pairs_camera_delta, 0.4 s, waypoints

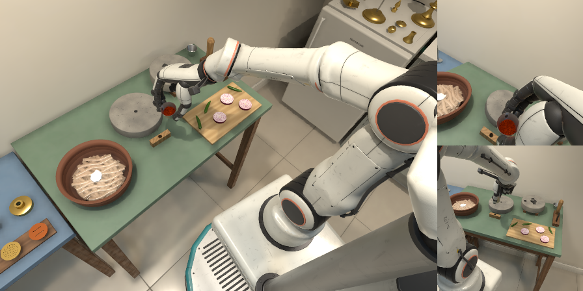R -154 -112 877, -30 64 71, -76 -61 22, 36, tips 21 35 176, 34 91 178, 9 93 178, -14 59 84, -31 58 76. Base. Camera 886, 11 -53 -84

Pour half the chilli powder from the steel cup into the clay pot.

position x=-70 y=+20 z=-40 rotation rx=+11.1 ry=+2.2 rz=-8.5 grip=-14 thumb thumb_x=+1 thumb_y=+5 thumb_z=-1 index index_x=-1 index_y=-4 index_z=-1 middle middle_x=+0 middle_y=-1 middle_z=+0 ring ring_x=+0 ring_y=+0 ring_z=+0 little little_x=+0 little_y=+0 little_z=+0 | base forward=+0 left=+0 turn_left=+0.0
